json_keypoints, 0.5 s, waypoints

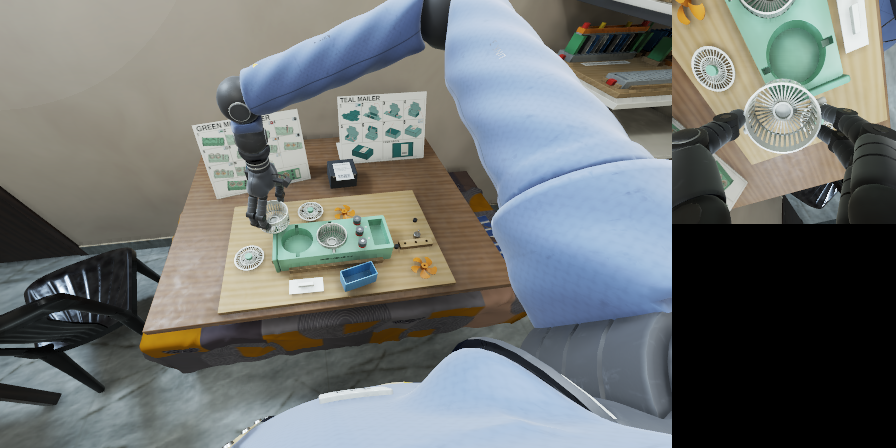R 727 0 985, 2 0 -100, -80 60 -1, 93, tips 0 -61 176, 15 54 178, -15 55 178. Base. Head -18 50. Camera 132 -27 1588, 61 -19 -77, -30 -95 0
{"arm": {"points": [724.7, -0.2, 1104.9, 771.7, -33.8, 985.5, 681.4, 34.1, 984.3], "thumb": [0.0, -61.1, 176.4], "index": [15.2, 53.9, 177.8], "middle": [-15.2, 55.0, 178.1]}, "base": [0.0, 0.0, 0.000], "head": [-0.307, 0.867]}

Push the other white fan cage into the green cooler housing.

{"arm": {"points": [664.0, -55.7, 1084.6, 703.6, -85.4, 964.7, 625.1, -26.1, 964.5], "thumb": [0.0, -44.6, 175.7], "index": [15.2, 40.4, 176.8], "middle": [-15.2, 40.5, 177.2]}, "base": [0.0, 0.4, 0.001], "head": [-0.309, 0.867]}
